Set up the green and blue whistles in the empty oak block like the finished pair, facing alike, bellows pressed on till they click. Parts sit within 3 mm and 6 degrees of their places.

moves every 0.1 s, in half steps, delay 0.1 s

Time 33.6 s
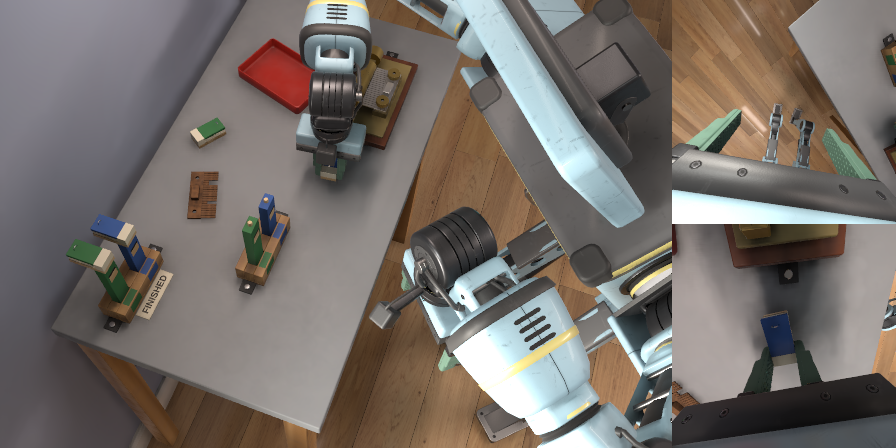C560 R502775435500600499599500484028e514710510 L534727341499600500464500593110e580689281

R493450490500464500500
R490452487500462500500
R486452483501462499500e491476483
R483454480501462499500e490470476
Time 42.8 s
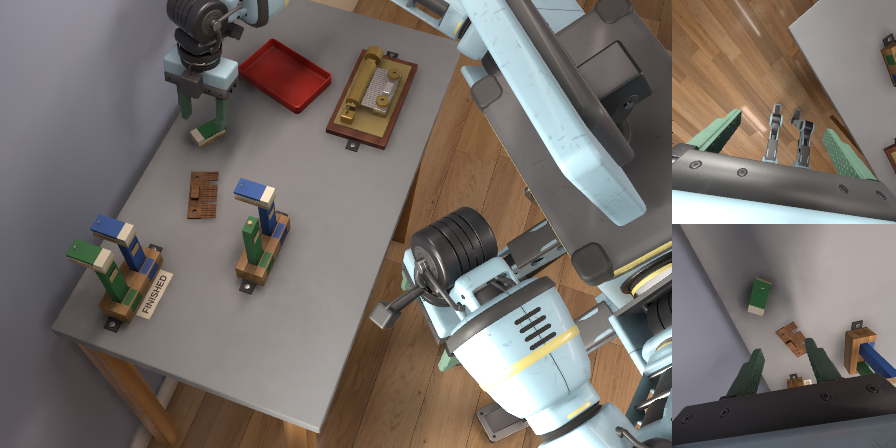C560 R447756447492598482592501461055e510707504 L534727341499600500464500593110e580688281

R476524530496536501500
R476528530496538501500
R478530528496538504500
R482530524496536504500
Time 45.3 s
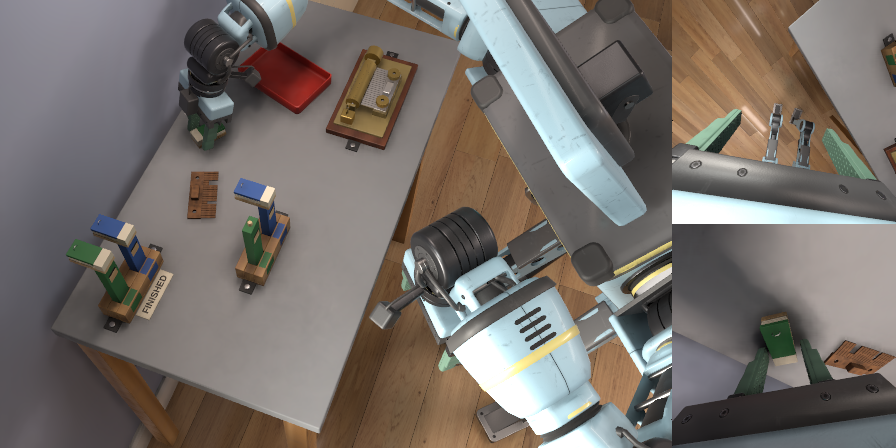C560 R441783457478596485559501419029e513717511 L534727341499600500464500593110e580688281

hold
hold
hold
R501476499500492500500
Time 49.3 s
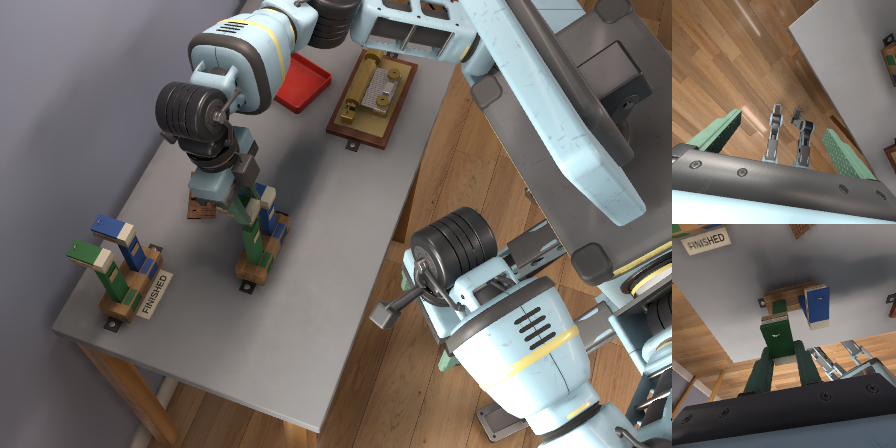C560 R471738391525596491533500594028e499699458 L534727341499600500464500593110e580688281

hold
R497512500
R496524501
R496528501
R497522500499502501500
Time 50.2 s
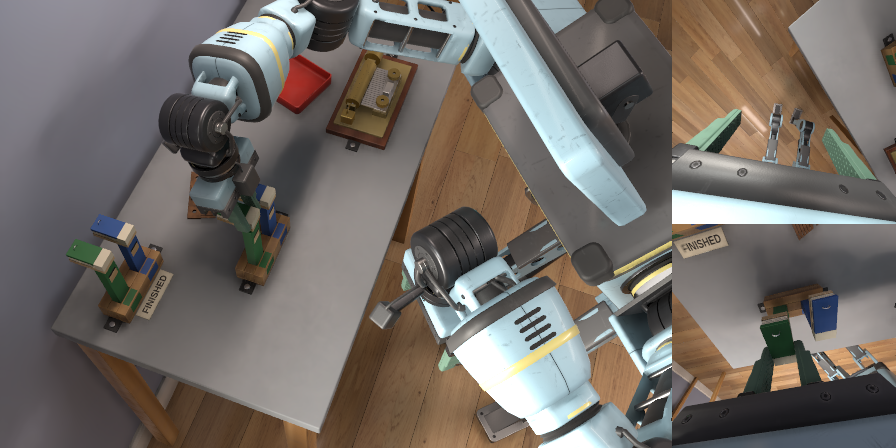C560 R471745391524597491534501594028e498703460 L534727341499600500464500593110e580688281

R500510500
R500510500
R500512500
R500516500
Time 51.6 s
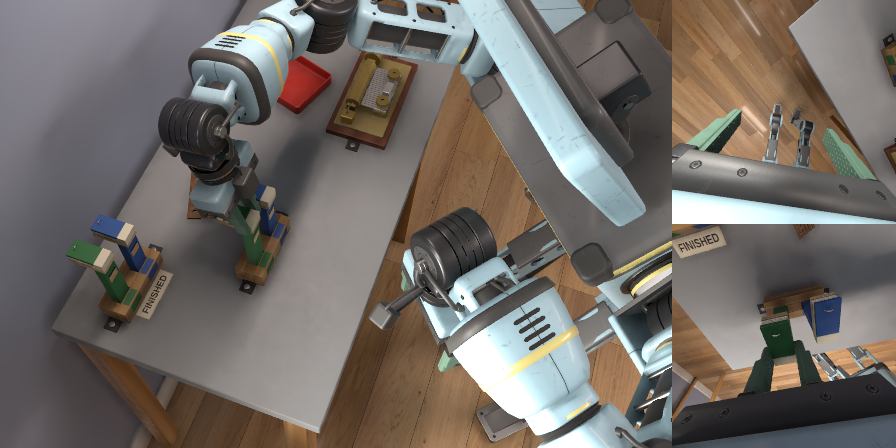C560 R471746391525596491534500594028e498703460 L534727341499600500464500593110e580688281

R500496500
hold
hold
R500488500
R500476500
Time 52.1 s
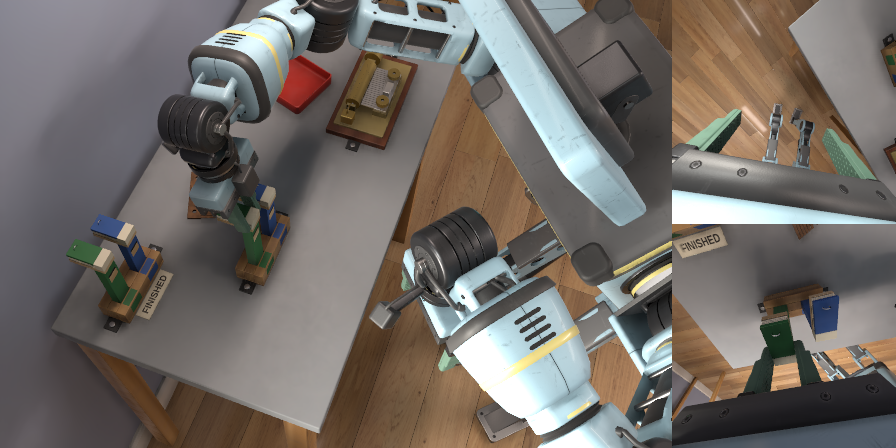C560 R471745391525596491534500594028e498703459 L534727341499600500464500593110e580688281

R500468500
R500470500
R500482500
hold
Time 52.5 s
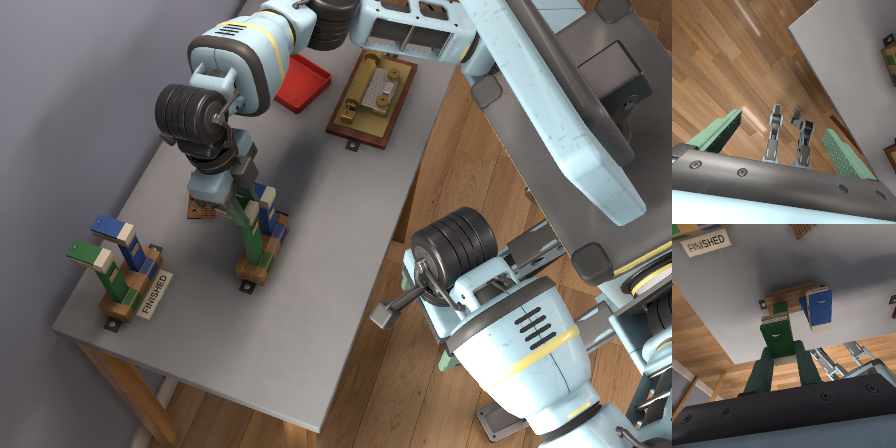C560 R471739391525596491534500594028e499701458 L534727341499600500464500593110e580688281

hold
R500514500
R500526500497500500500
R499528501
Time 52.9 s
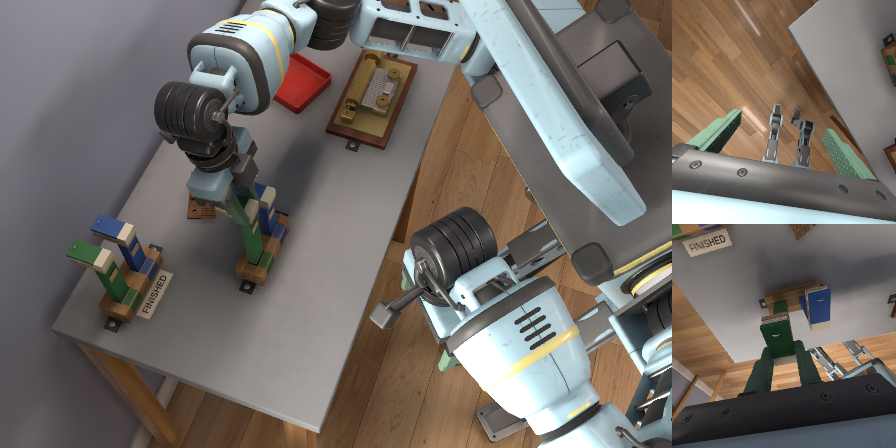C560 R471740391525596491534500594028e499702459 L534727341499600500464500593110e580688281

R499522501
R500516500
R500514500
R500512500
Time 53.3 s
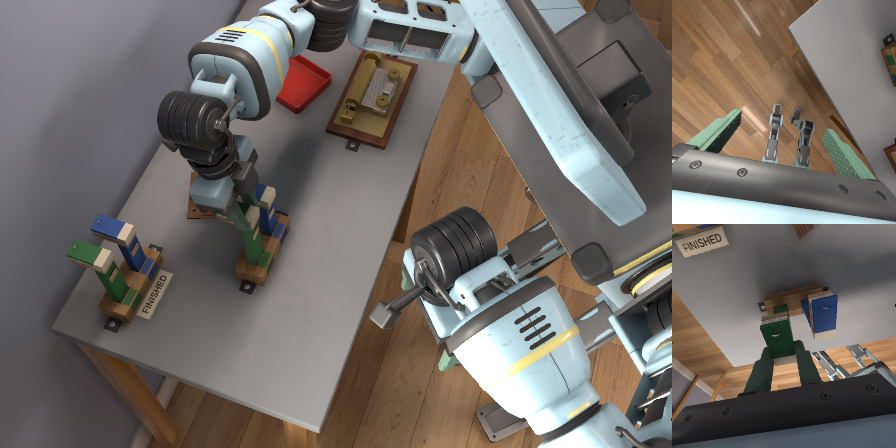C560 R471745391525596490534501594028e498704460 L534727341499600500464500593110e580688281

R500512500
R500510500
R500510500
R500512500
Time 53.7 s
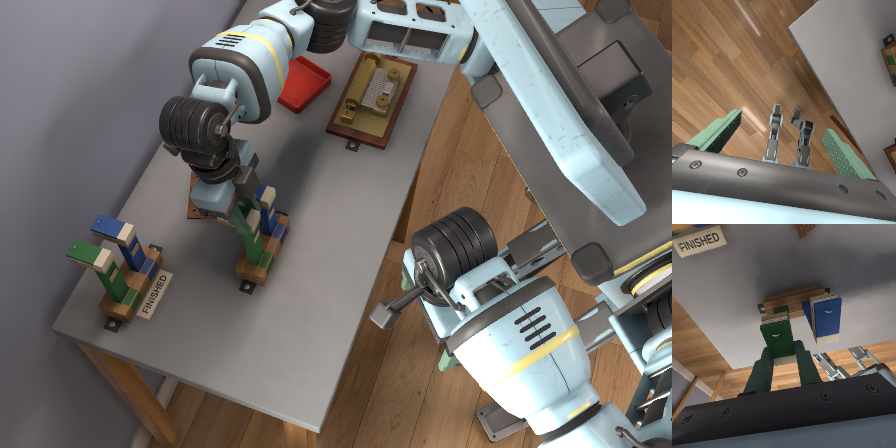C560 R471747391525596489534501594028e498705461 L534727341499600500464500593110e580688281

R499516499
R497520500
R499524501
R499524501
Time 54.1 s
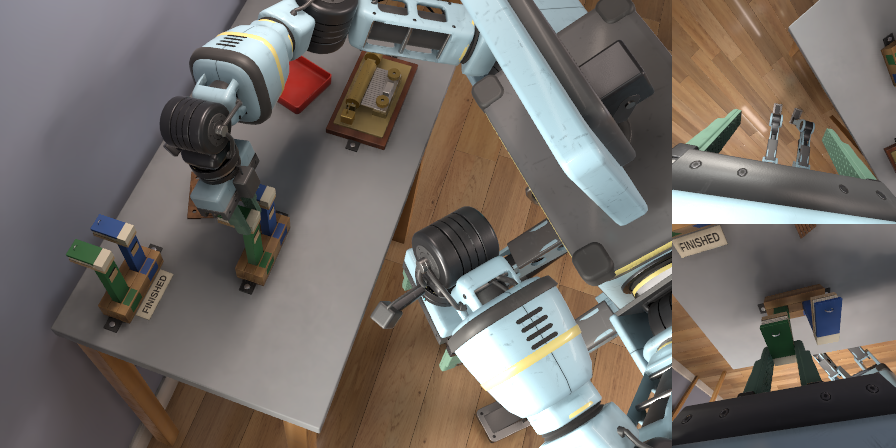C560 R471747391525596489534502594028e498705461 L534727341499600500464500593110e580688281

hold
hold
R499524501501500499514
hold
hold
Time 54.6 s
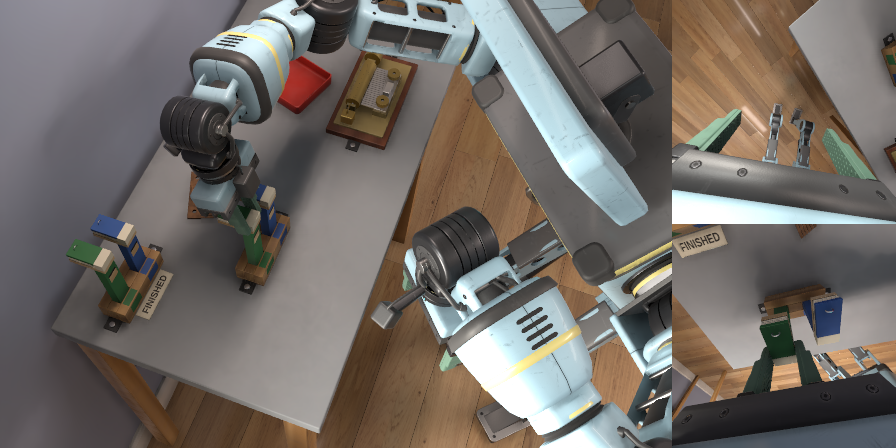C560 R471748391525596490534501594036e498705460 L534727341499600500464500593110e580688281

hold
R501492499503500508500e504482501
R500484500509500523500
R497476500512500531500
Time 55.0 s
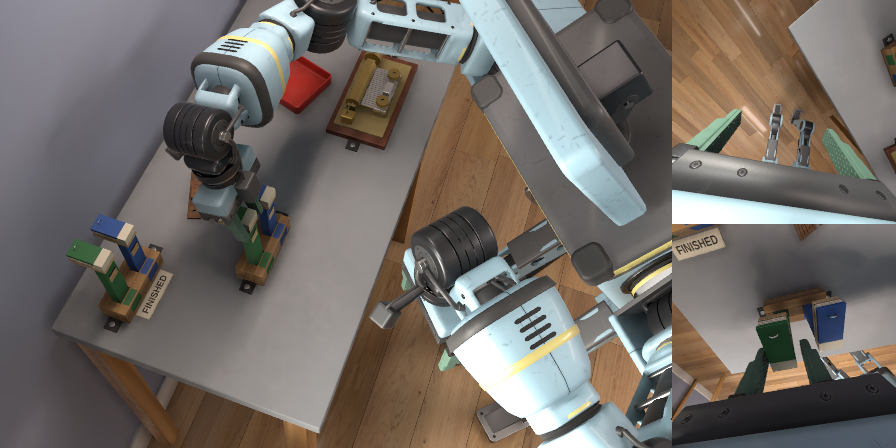C560 R471748391518598493534501594042e498703461 L534727341499600500464500593110e580688281

R499474501513502532500
R499472501510502527500
R499468501
R499472501
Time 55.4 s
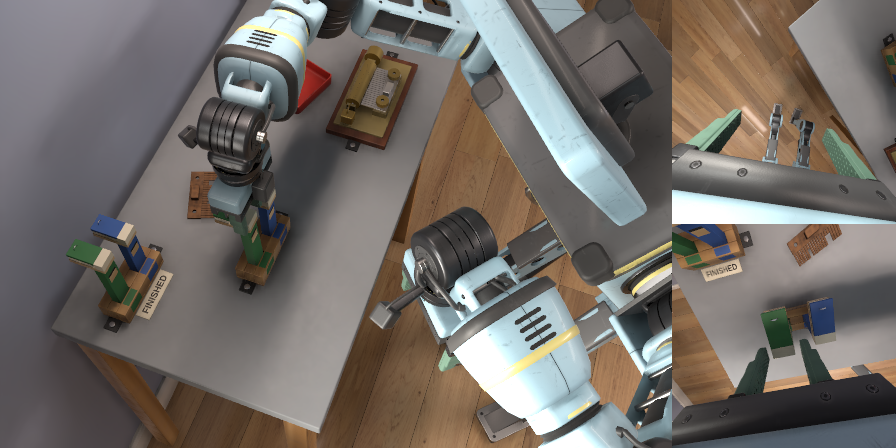C560 R470743391500600499534501594042e500697462 L534727341499600500464500593110e580688281

hold
hold
hold
R500500500501500501471
hold
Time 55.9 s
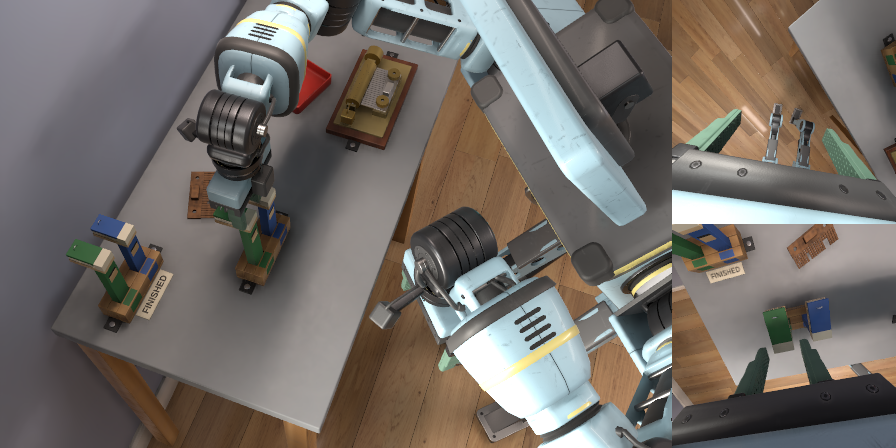C560 R470740391500600499535501594042e500696461 L534727341499600500464500593110e580688281

hold
hold
hold
hold
R500504500
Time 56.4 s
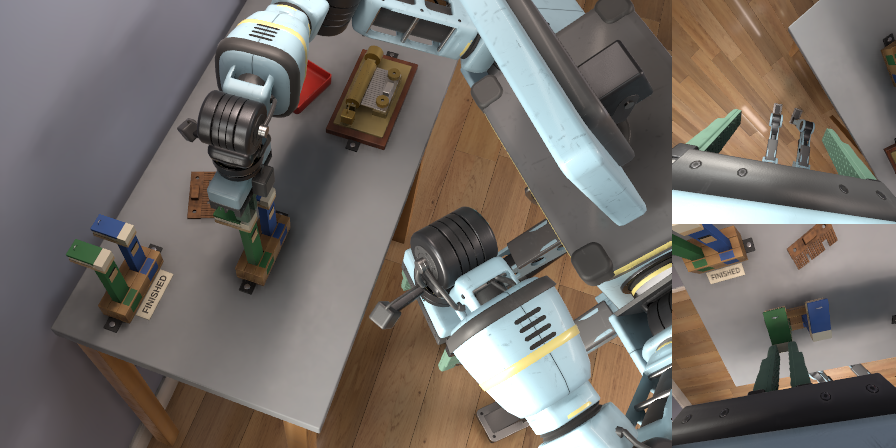C560 R470740391500600500535500594013e500696461 L534727341499600500464500593110e580688281

R500508500
R499512499
R499514499
R500516500
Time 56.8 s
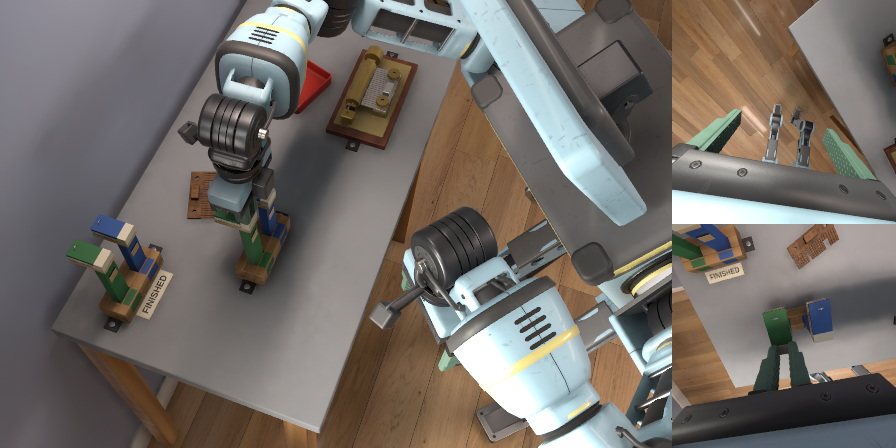C560 R470742391500600500535500594013e500696461 L534727341499600500464500593110e580688281

R500516500
R499522501
R497528500
R496530501501500499500
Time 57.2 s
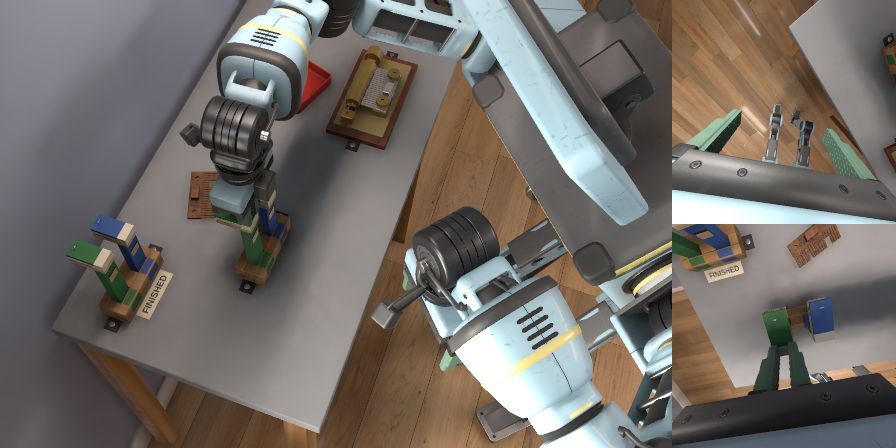C560 R471743391499600499534501594013e500697461 L534727341499600500464500593110e580688281

hold
hold
R494516503
R494504503
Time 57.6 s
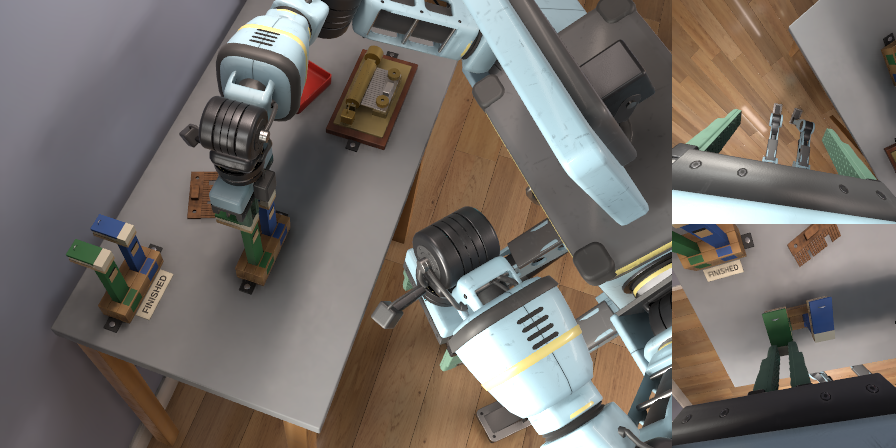C560 R471743391500600499534501594013e500697461 L535727341499600500464500593110e580688281

R496496501
R499490501500500500531
hold
hold
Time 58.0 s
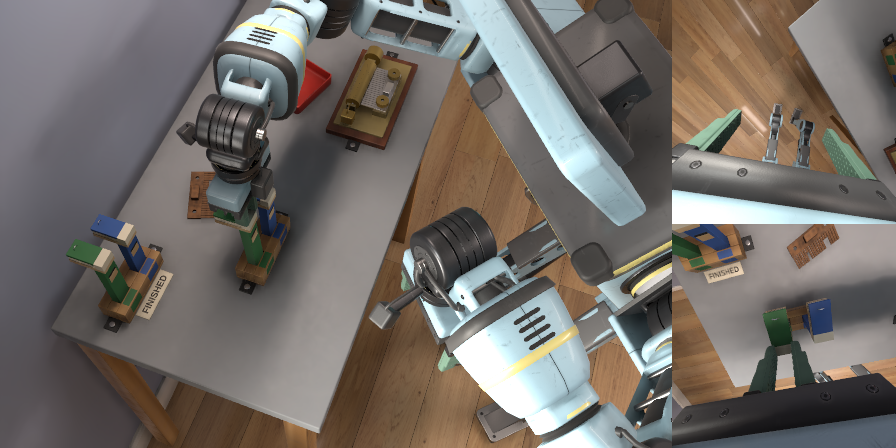C560 R470742391501600500534500594027e500697461 L534727341499600500464500593110e580688281

R500500500
R500502500
R499514501
R497528500
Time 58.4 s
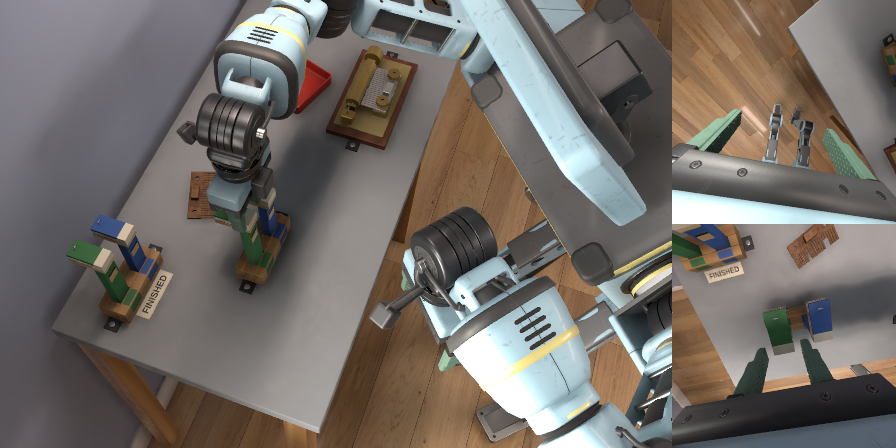C560 R470742391500600500534500594044e500697461 L534727341499600500464500593110e580688281

R497530500
R497522500
R500510500
hold
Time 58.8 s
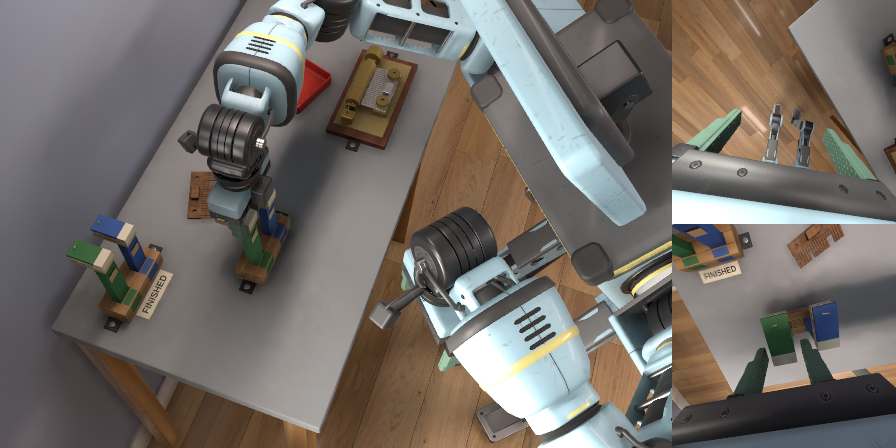C560 R470747391501600500534500594044e499699461 L534727341499600500464500593110e580688281

hold
R500500500500500500460
R500500500500500500460
R500500500500500500460
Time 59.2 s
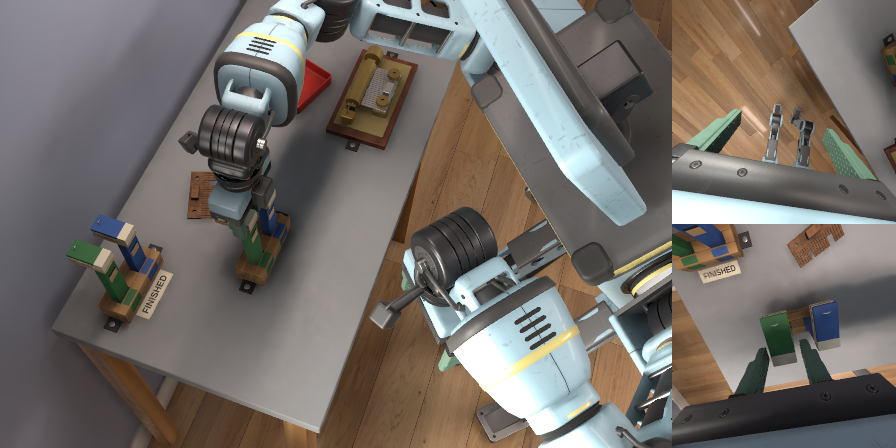C560 R470747391500600500534500594035e499699462 L534727341499600500464500593110e580688281

R500500500500500500471
hold
hold
R503500500501500504500
R507500499503500508500
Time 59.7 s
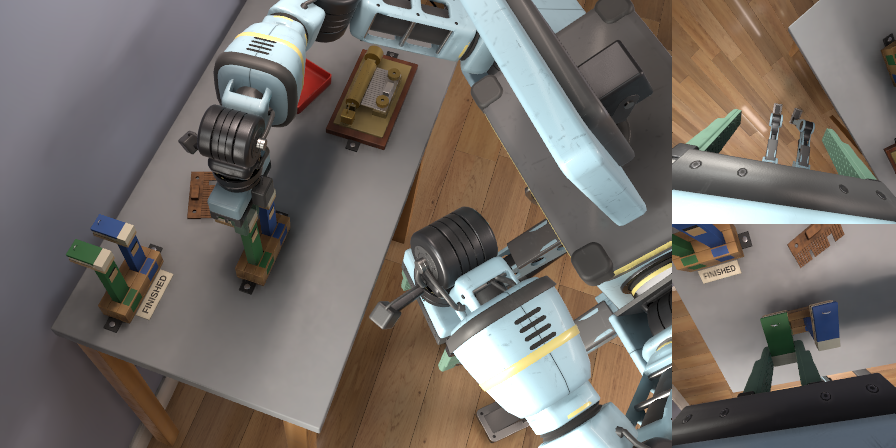C560 R470747391500600500534500594028e499699462 L534727341499600500464500593110e580688281

R506496500
R501492499501500504500
R500492500
hold
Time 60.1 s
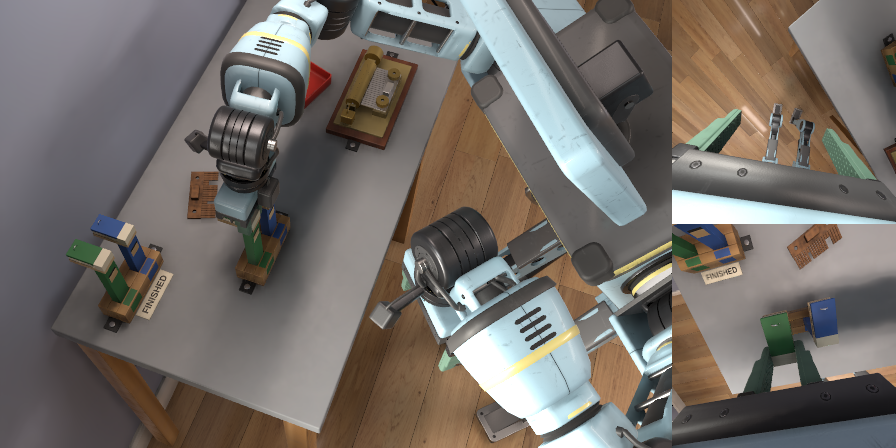C560 R471746391496600501534500594028e500698462 L534727341499600500464500593110e580688281

hold
hold
R499502499503500503500e504488496
R499506499504500507500e503490494
R499510499504500507500
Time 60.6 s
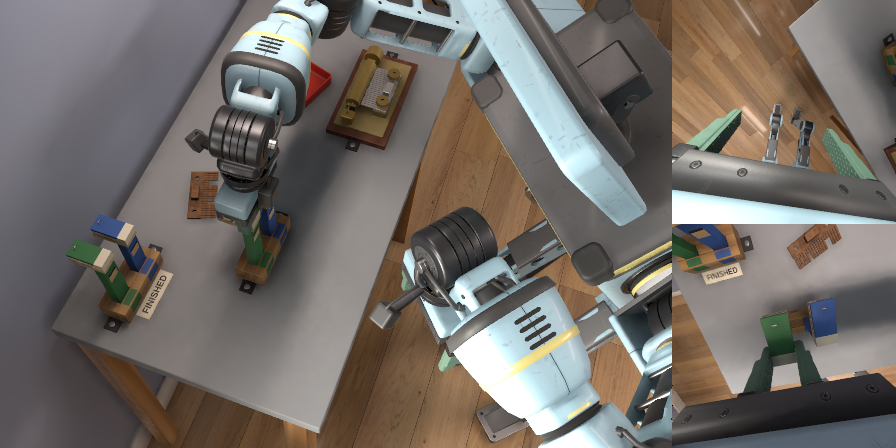C560 R471746391496600502534500594028e500697461 L534727341499600500464500593110e580688281

R500514500
R497510500500500500500
R496508501499500496500
hold
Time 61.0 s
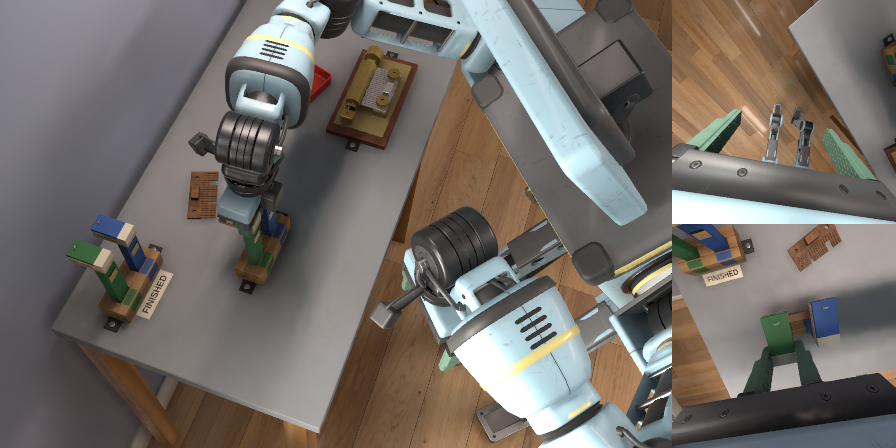C560 R471747391494600503534500594028e500697461 L534727341499600500464500593110e580688281

hold
hold
R500508500500500500514
hold
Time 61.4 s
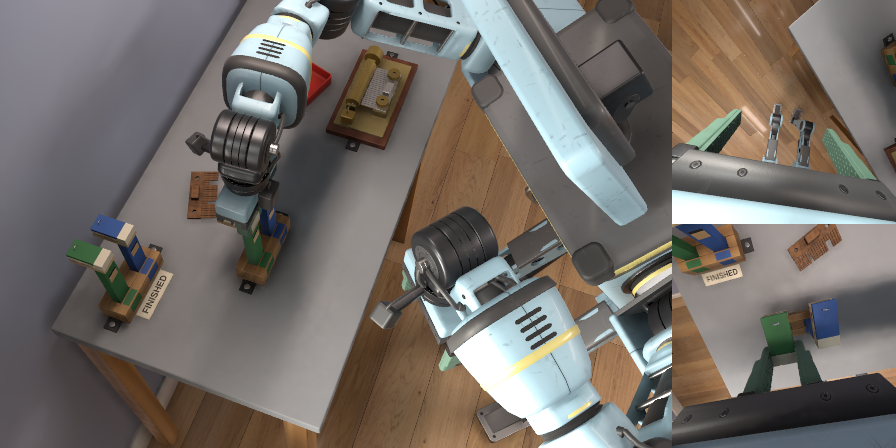C560 R471747391495600502534500594028e500697461 L534727341499600500464500593110e580688281

hold
hold
R500498500
hold
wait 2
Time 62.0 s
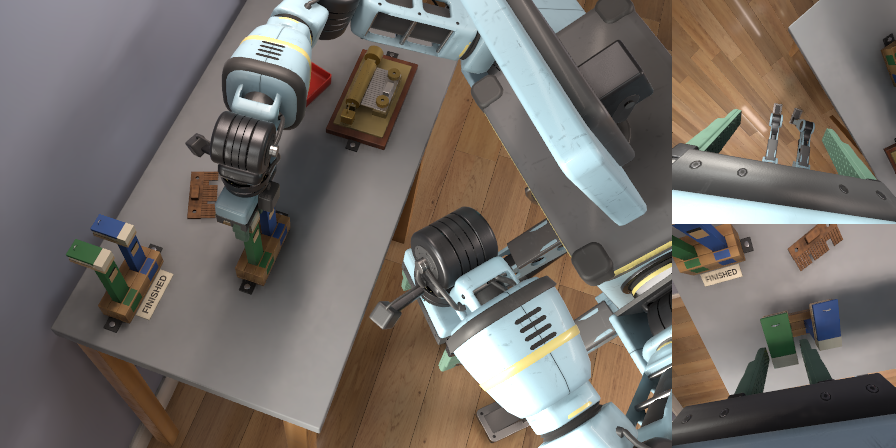C560 R470748391495600502534500594042e500698461 L534727341499600500464500593110e580688281

R500474500
R503450503
R507436518
R512438539
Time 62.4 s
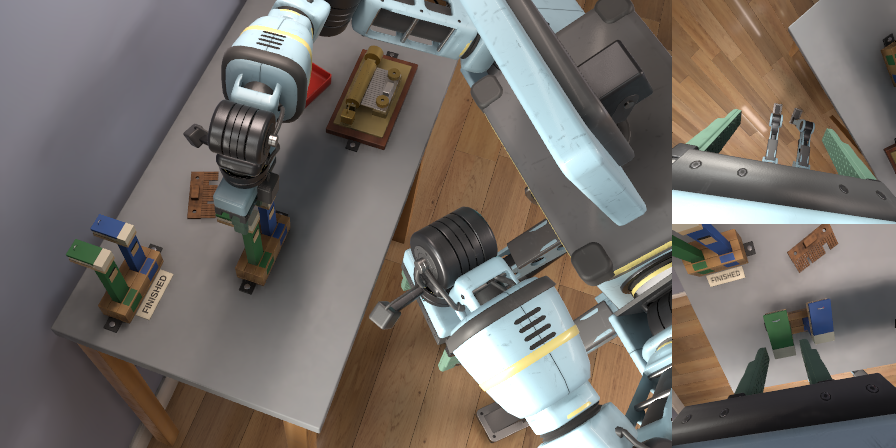C560 R471741391495600502534500594042e500696461 L534727341499600500464500593110e580688281

R519452563
R523470576
R525484580501500499500e516494578
R523490576e519494572
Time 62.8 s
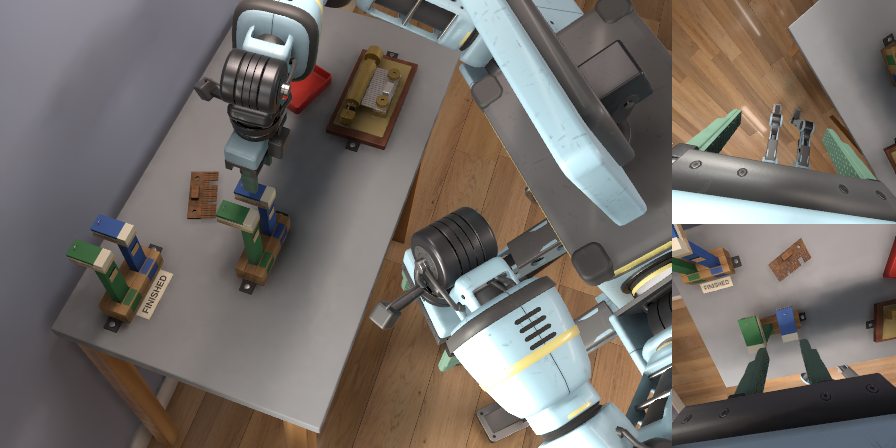C560 R475732405495600502534500594042e503692472 L534727341499600500464500593110e580688281

R520492565
R515496551
R509498528
hold
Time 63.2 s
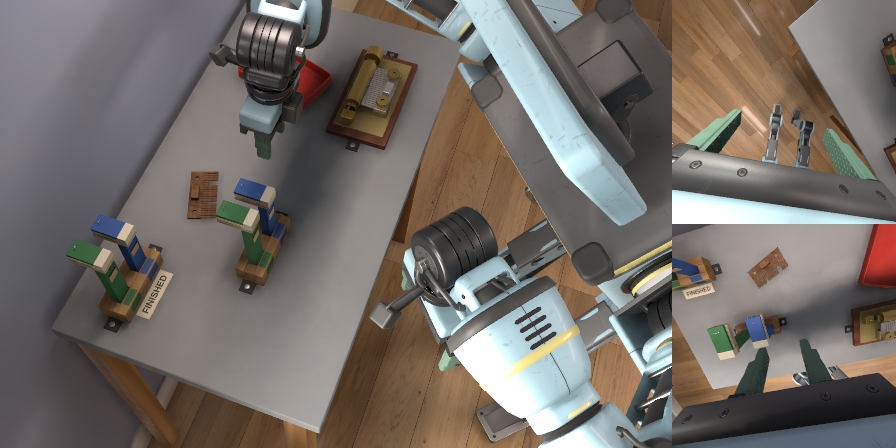C560 R479731418495600502534500594042e507692487 L534727341499600500464500593110e580688281

hold
hold
hold
hold
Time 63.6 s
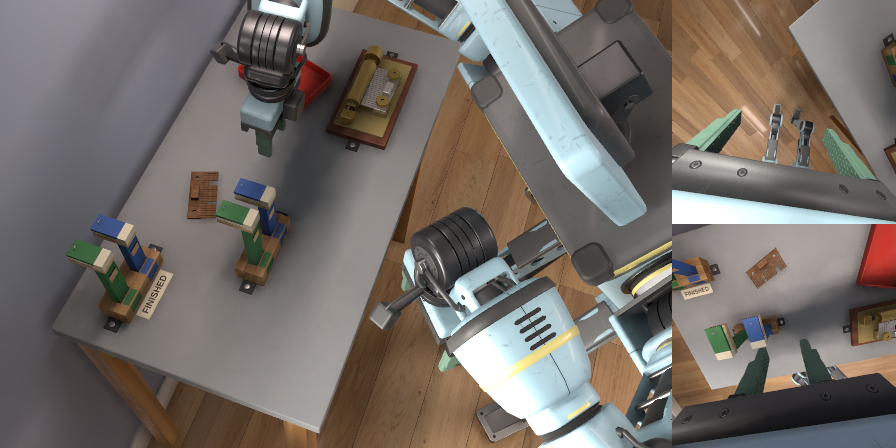C560 R479731418495600502534499594042e507692487 L534727341499600500464500593110e580688281

hold
hold
hold
hold
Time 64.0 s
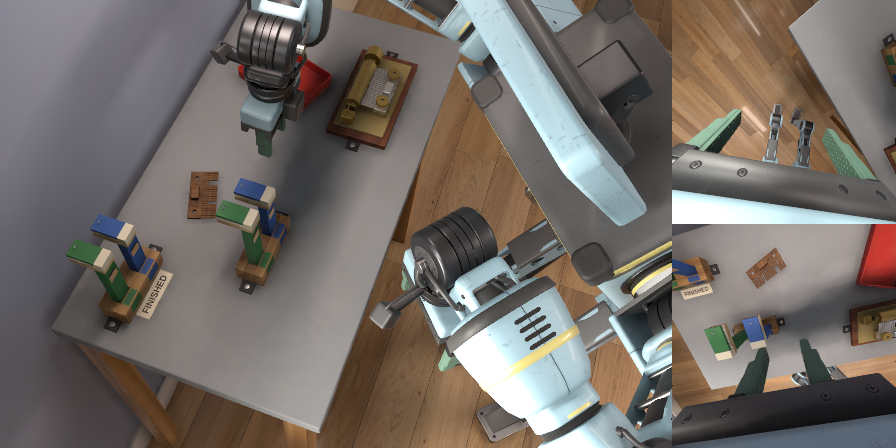C560 R479731418495600503534499594042e507692487 L534727341499600500464500593110e580688281

hold
hold
hold
hold
